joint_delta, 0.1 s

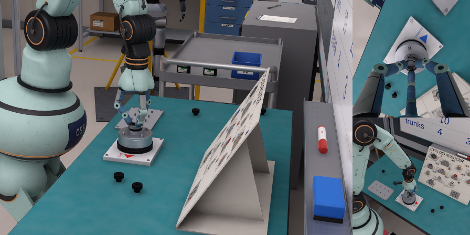R joints 28 9 135 9 28 -42, 275 -152 93, 0 0 -100, 99 13 0, 19, tips 0 -17 145, 16 8 145, -15 9 146. Torso joints 262. Base. Camera 662 -1606 656, -17 92 -34, 98 20 5

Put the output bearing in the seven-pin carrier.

R499508502503489497485t500506497i491496495m509495495 B500500500
